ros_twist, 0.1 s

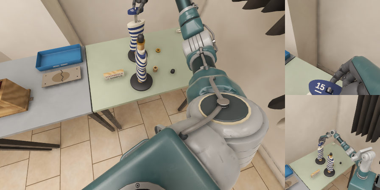R 676 -391 317, 7 48 -88, 99 -13 1, 21, tips 15 22 124, 15 70 125, 7 45 62, -10 42 56, -22 42 51. Base. Head -34 63. Camera 106 -40 652, 37 -25 -89, -57 -82 0

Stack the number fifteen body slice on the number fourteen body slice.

twist: {linear: {x: -0.001, y: -0.002, z: -0.130}, angular: {x: 0.00, y: 0.00, z: 0.00}}
gripper: {position: 0.005}
thumb: {thumb_x: 0.000, thumb_y: 0.000, thumb_z: 0.000}
index: {index_x: 0.000, index_y: 0.000, index_z: 0.000}
middle: {middle_x: 0.000, middle_y: 0.000, middle_z: 0.000}
ring: {ring_x: 0.000, ring_y: 0.000, ring_z: 0.000}
little: {little_x: 0.000, little_y: 0.000, little_z: 0.000}
cmd_vel: {linear: {x: 0.000, y: 0.000}, angular: {z: 0.00}}
head: {pan: 0.00, tilt: 0.00}
